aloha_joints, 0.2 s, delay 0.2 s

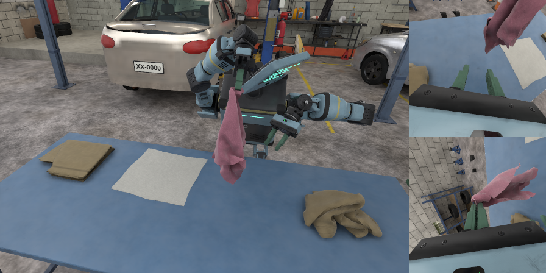R joints 162 4 -65 55 -114 101 131, 613 -50 1305, 76 1 -65, -64 -9 -76, 3. L joints 150 48 -88 119 84 -61 46, 539 103 1055, 60 -45 -66, -57 -82 4, 39. Torso joints 286. Base. Camera 1420 2 1588, -84 -17 -51, -21 98 2
[2.620, 0.833, -1.531, 2.083, 1.470, -1.070, 0.798, 0.36, 2.822, 0.075, -1.140, 0.968, -1.989, 1.768, 2.279, 0.02, 0.286, 0.000, 0.000, 0.000]

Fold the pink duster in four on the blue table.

[2.638, 0.729, -1.536, 2.181, 1.159, -1.175, 1.196, 0.36, 2.821, 0.076, -1.140, 0.969, -1.990, 1.767, 2.281, 0.00, 0.286, 0.000, 0.000, 0.000]
